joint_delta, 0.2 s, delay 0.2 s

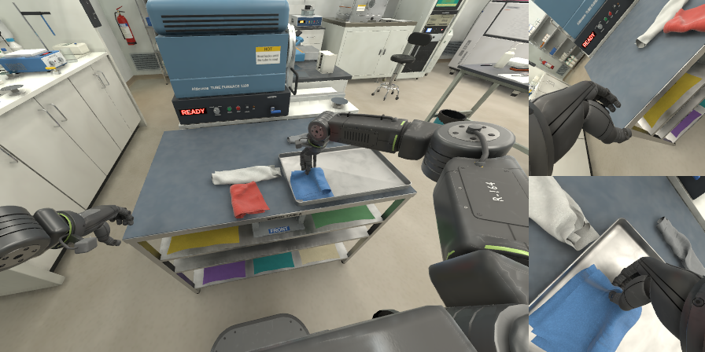R joints 95 45 -110 81 90 -66 36, 568 -264 31, -44 -1 -90, 90 0 -44, 1, tips 13 36 102, 17 49 104, 3 49 104, -11 46 102, -23 48 92. L joints 106 92 -112 140 59 -59 46, 400 293 91, 0 0 -100, -99 17 0, 40, tips 12 -13 104, 17 -65 105, 3 -65 105, -11 -66 102, -23 -68 92. Torso joints 614. Base. Camera 132 -15 505, 68 -13 -72, -19 -98 0

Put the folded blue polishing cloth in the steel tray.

R494495501490499505497499t501505498i499496499m500499500r500500500l500501500 Lt500500500i500500500m500501500r500500500l500500500 B500500500
